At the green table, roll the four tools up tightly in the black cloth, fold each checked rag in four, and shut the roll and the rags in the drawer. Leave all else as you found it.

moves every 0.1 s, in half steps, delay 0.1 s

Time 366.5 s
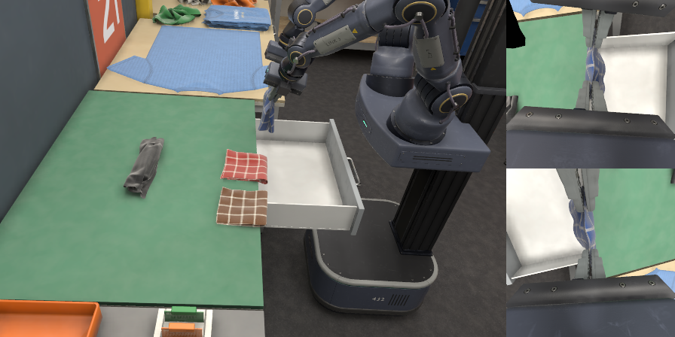C537 R525641540475596490403475501004e595530560 L525641521479586547597524500004e580542450

R523522540499500490500 L525522540501500490500
R521526538499500492500 L521528538499500494500
R519530539499500494500 L519530537499500494500
R519532537501500494500 L519530537499500494500
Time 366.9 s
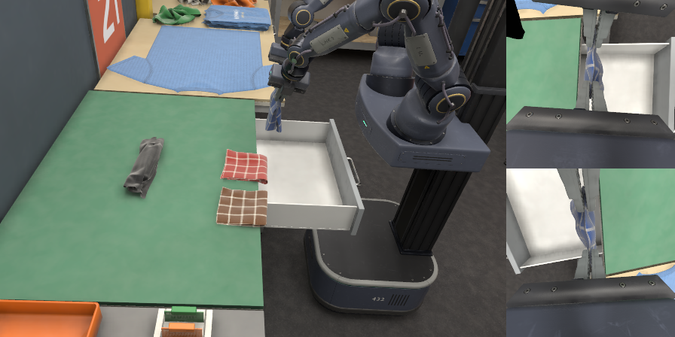C537 R530646548483598490402482501004e591530565 L530646529485587547598518500004e574544455

R517530535501500494500 L517528535499500494500
R512518523 L512518521
R507506509500500498500 L505506508
hold
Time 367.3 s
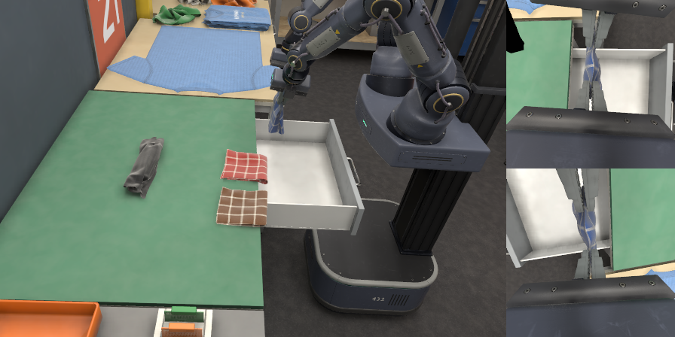C537 R533651554486598490401486500004e588531567 L533651535487587547599514500004e571545460

hold
hold
hold
hold
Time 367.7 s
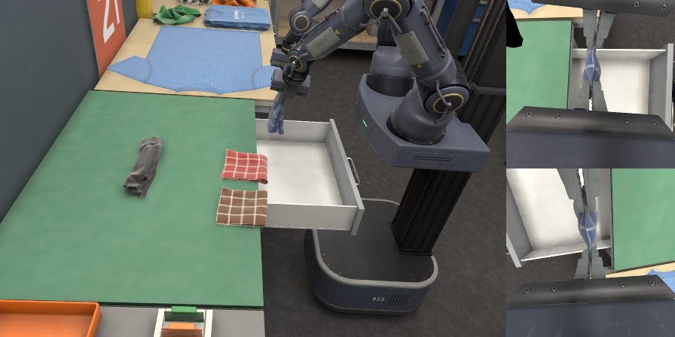C537 R533651554486598490401486500004e588531567 L533651535487587547599514500004e571545460

hold
hold
hold
hold
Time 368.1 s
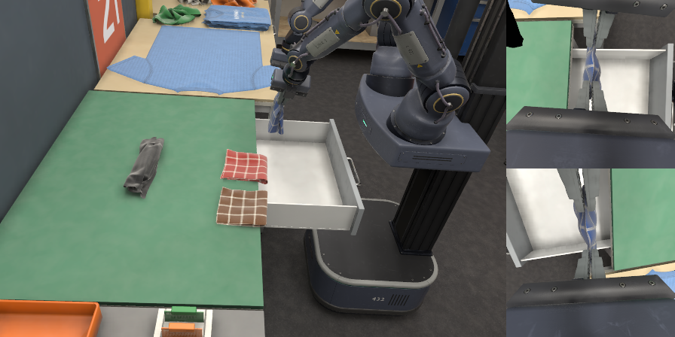C537 R533651554486598490401486500004e588531567 L533651535487587547599514500004e571545460

hold
hold
R490510501 L492510499
R480520500 L480520500
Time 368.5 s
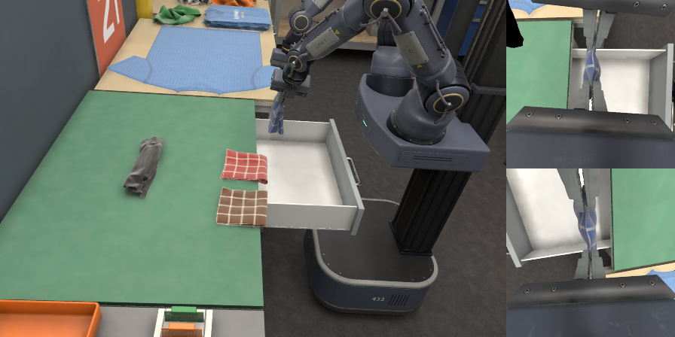C537 R532652554486598490401486501004e587531567 L532651535487587547599515500004e570546460

R474528500 L474528498500500498500
R474526500 L474526498
R476526500e467524491 L476526498
R476526500e467526491 L476526498
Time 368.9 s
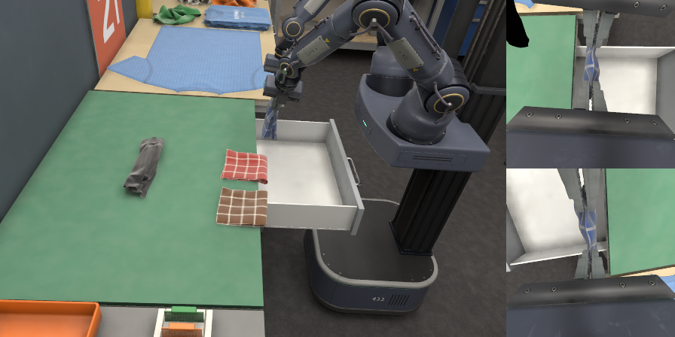C537 R526657554486599490401486500004e580536566 L527657535488587547599513499004e565551460

R478526500e467526493 L476528498
R480528500e470526497 L480528498
R486530501e472524496 L488530499
R494534501498500502500e474524498 L494532499500500502500
